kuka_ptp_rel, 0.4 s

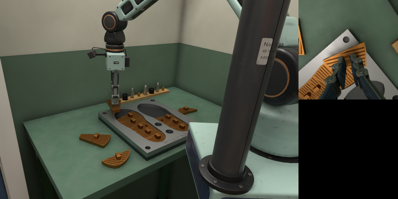R joints -22 45 34 91 -29 53 -37, 415 386 944, 1 1 -100, 97 22 1, 12. Torso joints 398. Base. Camera -376 280 1284, 92 -3 -39, -1 -100 5

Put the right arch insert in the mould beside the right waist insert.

PTP_REL {A1 6.52, A2 -9.35, A3 -8.54, A4 13.39, A5 8.83, A6 -8.36, A7 23.94}
GRIP(0.0)
